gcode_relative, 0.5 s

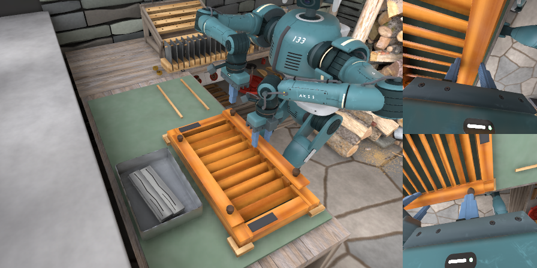R 398 73 981, 0 -1 -100, 1 -100 1, 0. L 386 244 910, -1 1 -100, -100 -3 1, 41. Base. Camera 883 771 1544, -34 -67 -66, -89 46 0

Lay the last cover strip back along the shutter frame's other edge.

T1 G91 G1 X0.0 Y0.0 Z0.0 A0.0 B0.0 C0.0 S0.3
T2 G91 G1 X-6.4 Y-1.8 Z-13.2 A0.2 B-0.2 C-1.0 S31.7
